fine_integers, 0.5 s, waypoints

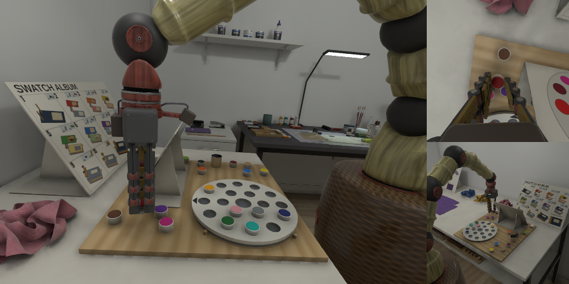R 579 425 72, 1 0 -100, 62 -78 0, 26. Base. Camera 334 701 299, 35 -89 -28, -92 -38 8
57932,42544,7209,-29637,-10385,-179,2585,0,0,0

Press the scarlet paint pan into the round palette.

47819,38371,8665,-29589,-10477,-28,1697,32,22,1
